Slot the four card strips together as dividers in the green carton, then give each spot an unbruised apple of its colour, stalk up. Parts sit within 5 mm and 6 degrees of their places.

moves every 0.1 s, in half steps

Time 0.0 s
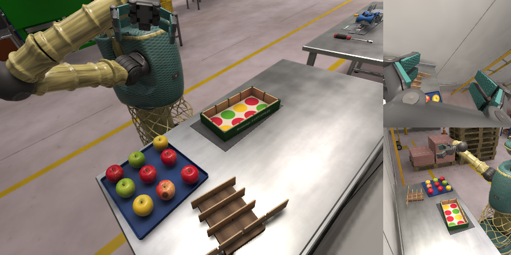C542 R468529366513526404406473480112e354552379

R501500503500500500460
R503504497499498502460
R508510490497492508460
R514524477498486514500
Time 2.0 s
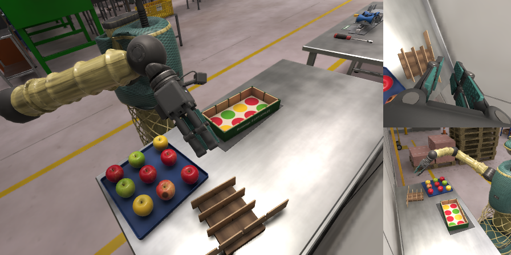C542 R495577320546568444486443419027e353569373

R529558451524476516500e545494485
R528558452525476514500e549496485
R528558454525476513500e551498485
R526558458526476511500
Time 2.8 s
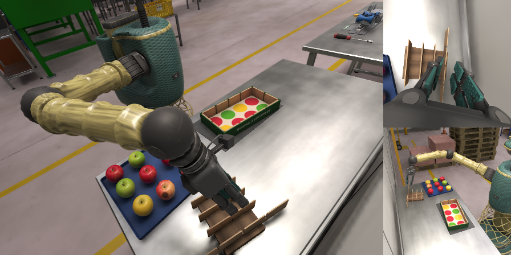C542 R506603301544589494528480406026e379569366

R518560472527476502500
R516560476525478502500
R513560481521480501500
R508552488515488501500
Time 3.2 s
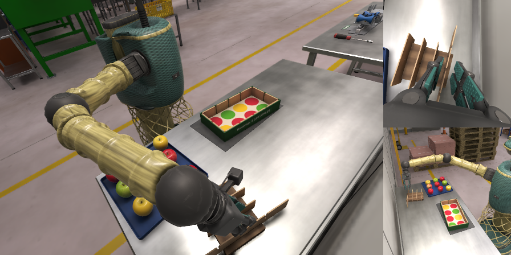C542 R510619294542588520545499411027e395575363

R504542493
R503526499
R501510503498500499500
hold
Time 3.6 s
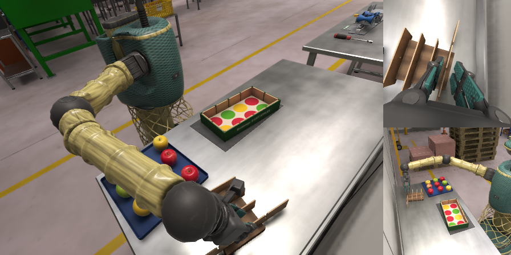C542 R511624294542588522546500411027e397578362

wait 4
R501496503
hold
hold
R501500503
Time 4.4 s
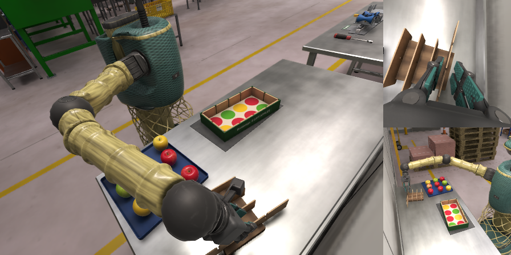C542 R511623294542588522546500411026e397577362

R503514503
R507528504
R507540504
R505546504
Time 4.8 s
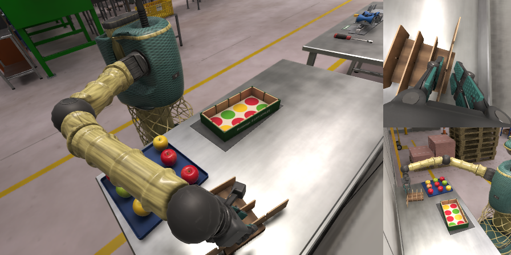C542 R512629294542588522546500411027e398579362

R501540503
R501532503
R499516502
hold
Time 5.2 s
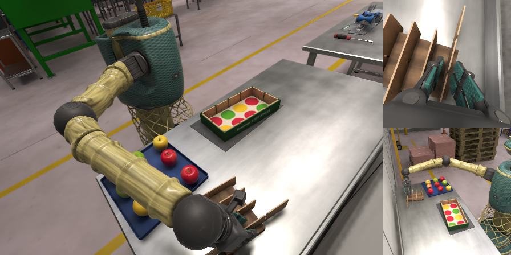C542 R512636295542588522546500411026e397582361

hold
R501496503500500500473
hold
hold
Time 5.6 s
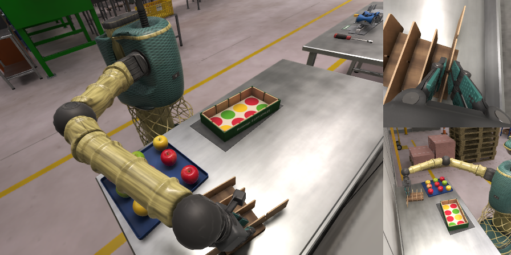C542 R512636295542588522546500411003e397582361

hold
hold
hold
hold
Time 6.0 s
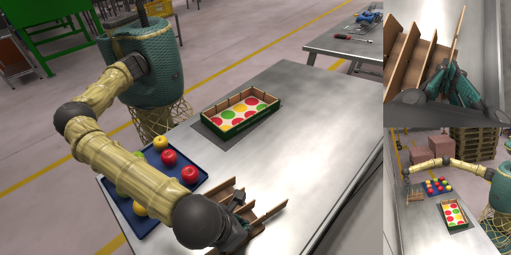C542 R512636295542588522546500411002e397582361

hold
R500482500
R499460502
R502432507
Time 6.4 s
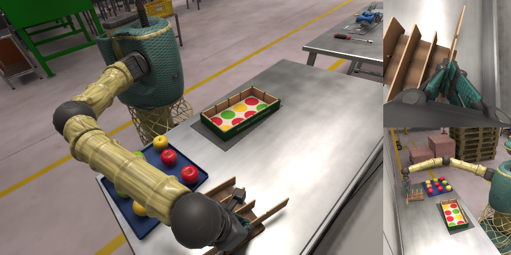C542 R512634294542588522546500411002e397581362

R503414516
R510422547500498500500
R515442581
R517462600500498500500
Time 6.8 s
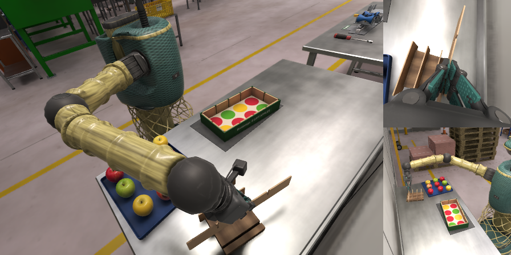C542 R514617304542588521546499411002e393574363

R519478607
R521492610502496501500
R520498612
R521500610
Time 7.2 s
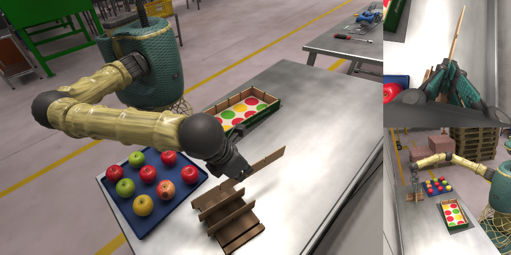C542 R517614324541588522548499412002e385572364

R518500611501498498500
R520500612501496498500
R520500612
R521500610502498501500
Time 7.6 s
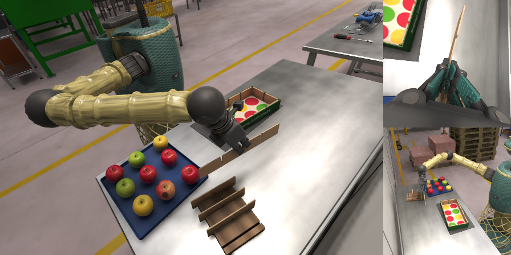C542 R521614348541588522549499413002e381570365

R521498610502496501500
R520500612
R520500612
R520498612502498501500
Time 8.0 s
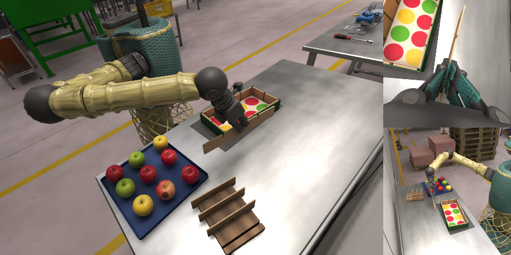C542 R526614375541588523550499414002e382567366

R521498610502496501500
R521500610
R519500609
R519502607501498498500
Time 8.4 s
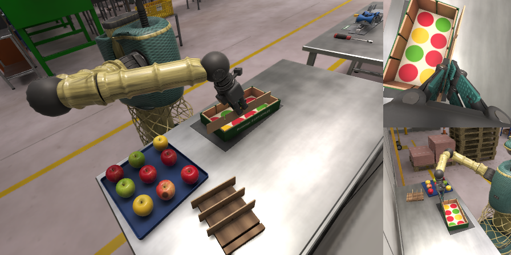C542 R530614399540588524552500414002e388561367

R519506607
R517512600502498501500
R515518587502498501500
R512524559
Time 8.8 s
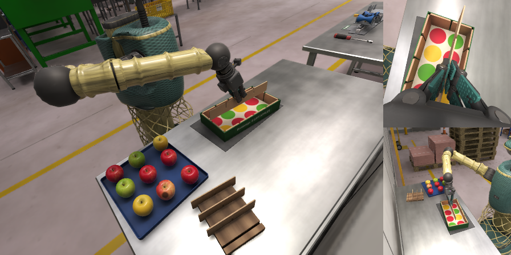C542 R534617420540588525553500415002e397556369

R506524532
R502516513
hold
R499502502
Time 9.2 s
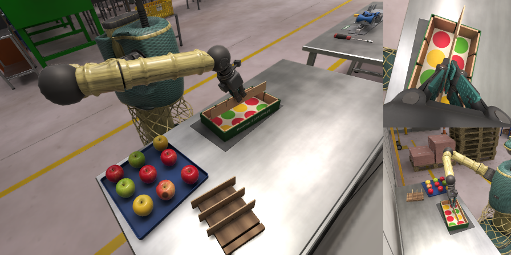C542 R535620425540588525553500415002e400555369

hold
R500500500
hold
hold
hold
R500500500
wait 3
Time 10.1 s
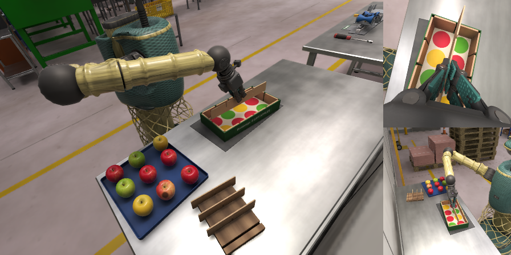C542 R535621425540588525553500415002e400556369

R502512501498498499500
R501526503e506512496
R501534503e504518493
R500534500
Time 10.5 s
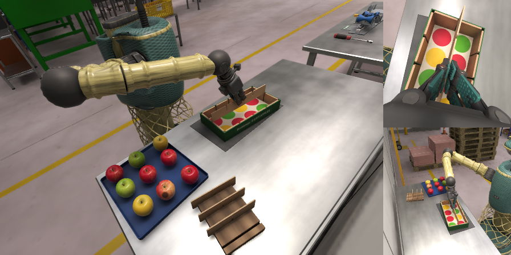C542 R535625425540588525554499416002e401558368

R500536500
R499536502
R501532503
R500526500
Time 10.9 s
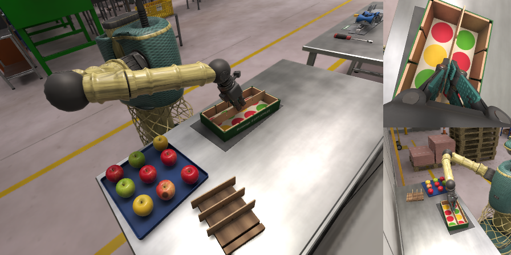C542 R535633425540588525554499416002e402560367

R500524500
R500520500500500500521
hold
hold
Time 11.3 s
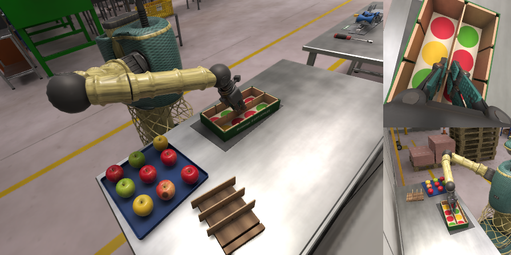C542 R535637425540588525554499416023e403562367

hold
hold
hold
hold
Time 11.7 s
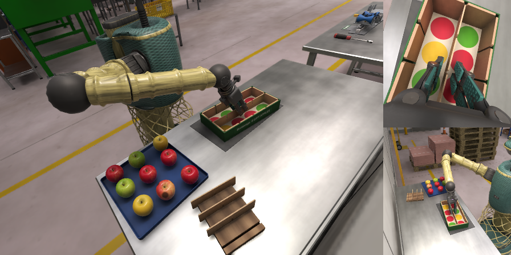C542 R535637425540588525554499416027e403562367

R499500502
R499496502
R502480501
R501460496
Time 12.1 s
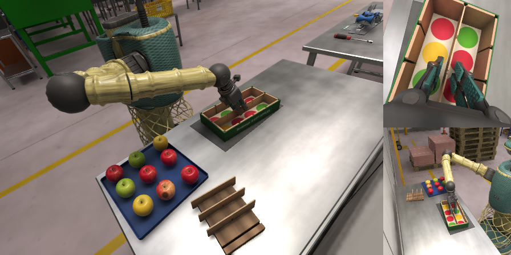C542 R535635425540588525554499416027e402561367

R495440484497500501500
R489430463496502505500
R486440432495502509500
R481462410494502511500
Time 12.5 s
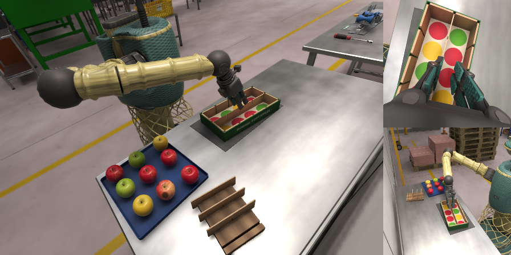C542 R534623419538589523553499415027e397558368

R479480398494502511500
R476490395494502511500
R476498393494502513500
R476502393492502512500
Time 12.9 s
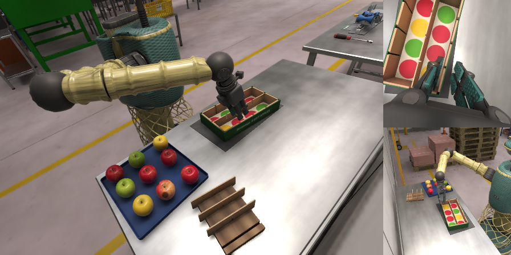C542 R528619393530593519552500415027e391559368

R476502393492502512500
R474502393492502512500
R476502395492502512500
R476502393492504512500
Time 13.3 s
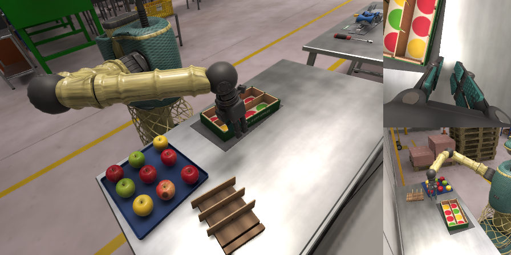C542 R523619370523596514551500414027e389561367

R476502393492504512500
R474502393492502512500
R476502393492502512500
R476502393492502512500
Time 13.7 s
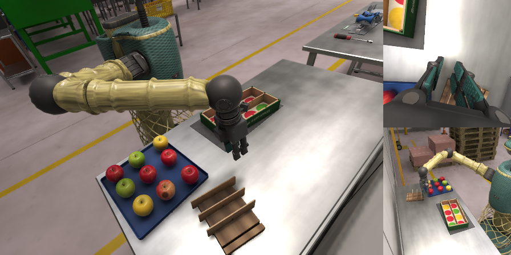C542 R517619346515598509549500413027e391561367

R476502393492502510500
R476504393492502512500e527508496
R476506393492504512500
R478512394492504512500
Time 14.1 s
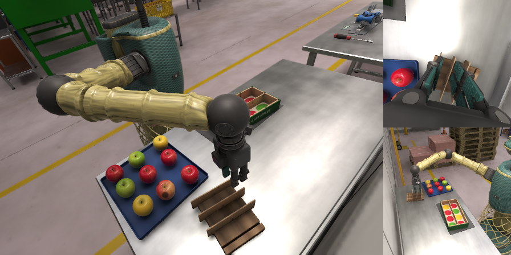C542 R512620323507600505547501412027e396562366

R479522405491502510500
R481532422492502510500
R488534448
R497530476495500503500
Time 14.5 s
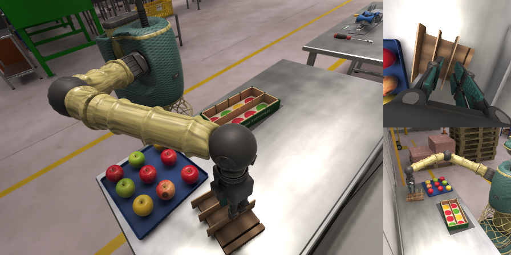C542 R508625306501600501546501411027e403564366

R498520493
hold
hold
R502502501
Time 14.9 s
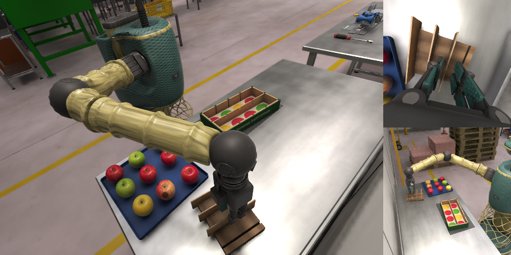C542 R508628305501600500546499411027e403565365

R500516500
R497532501
R497538501
R497534501
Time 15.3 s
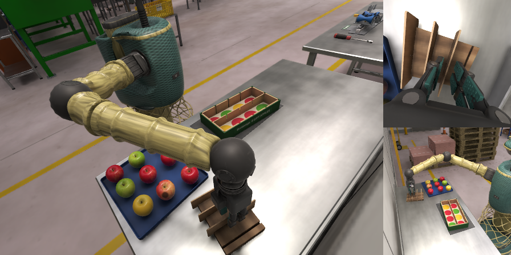C542 R507634305501600499546499411027e403567365

R499520502
hold
hold
R501496503500500500473
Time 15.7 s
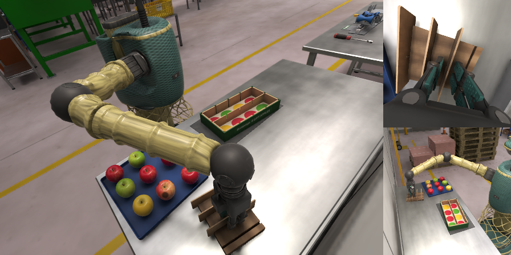C542 R507637305501600499546499411027e402568364

hold
hold
hold
hold
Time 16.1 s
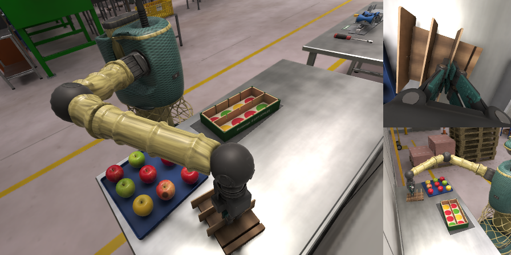C542 R507637305501600499546499411002e402568364

hold
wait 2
R500482500
R500462500
R501434504
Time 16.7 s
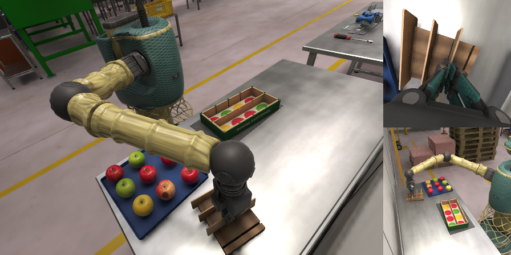C542 R507633305501600500546499411002e402567365

R504420512500498500500
R514424540500484500500
R525438571499470502500
R531460590499464502500
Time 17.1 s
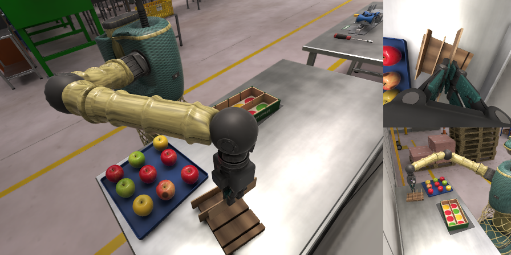C542 R510617313501600499556499417002e402561367

R535478598502464501500
R535490600502464501500
R534498602502462501500
R534500602502464501500
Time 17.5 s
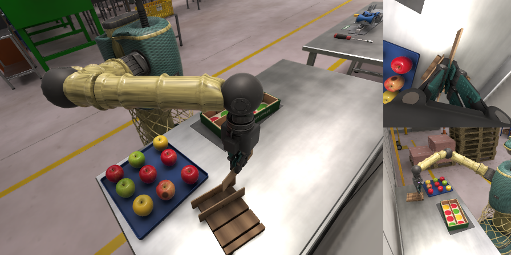C542 R516614332500600499574499433002e401557368

R536500602503464499500
R536498600503464499500
R536500602502462501500
R536500602502464501500
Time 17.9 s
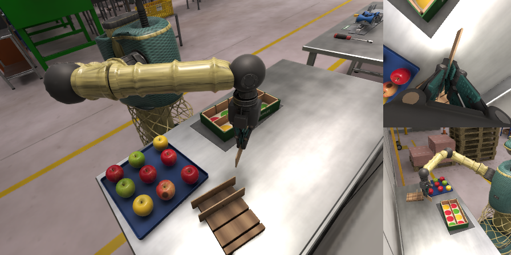C542 R525614357500600499592499460002e405555369

R536500602500464500500
R536498600500464500500
R536498600502464501500
R536500600502464501500
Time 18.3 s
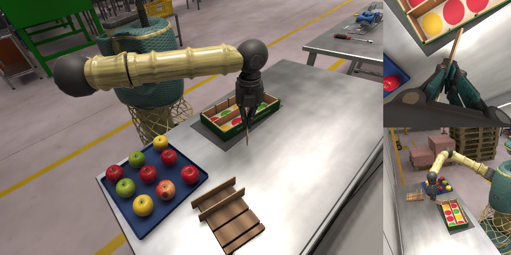C542 R532614376500600499598499483002e413551371

R535500600503462499500
R534498602503462499500e546496509
R535500600500464500500e551494512
R536502600500464500500e556492516
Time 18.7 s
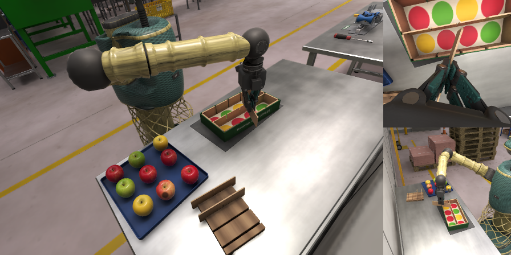C542 R539614398501600500599499511002e423549374

R536500600502464501500
R534502602502464501500
R533506597501464498500
R531514590501466498500
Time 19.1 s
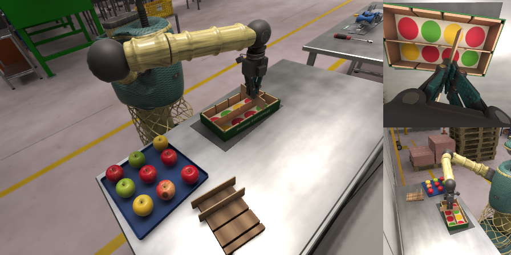C542 R548615423500600499591500541002e436547379

R529518579500472500500
R519522552500482500500
R510522528
R503516511
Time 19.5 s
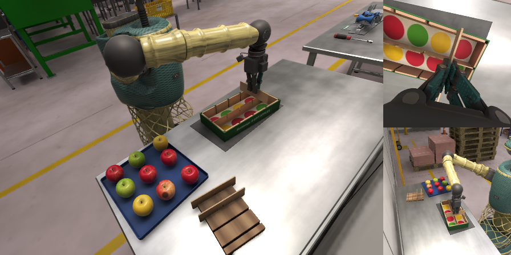C542 R552619435500600499584500554002e445548382

hold
hold
hold
hold
hold
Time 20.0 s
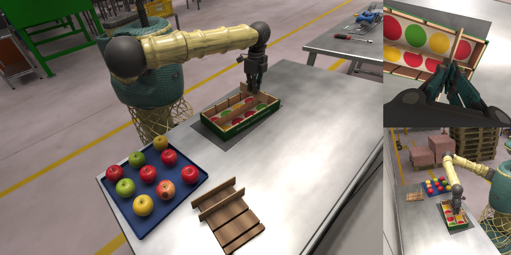C542 R552620435501600500584500554002e445548382

R500516500
R500532500
R500540500
R500542500
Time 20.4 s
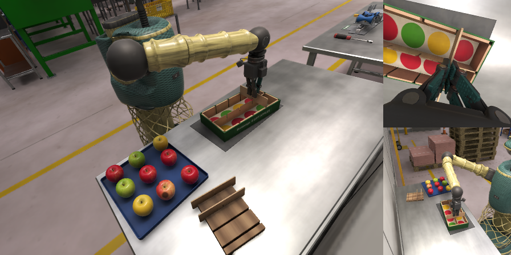C542 R552626435501600500584500554002e446550381

R499538502
R499534502
R500526500
R500526500
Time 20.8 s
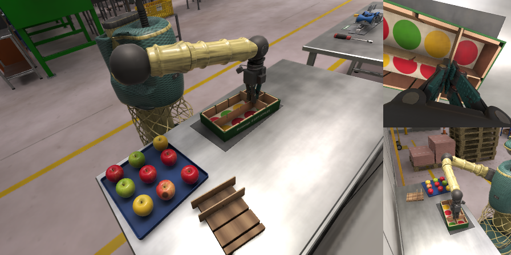C542 R552633435501600499584500554002e447553380

R500528500
R500528500
R499518502
hold
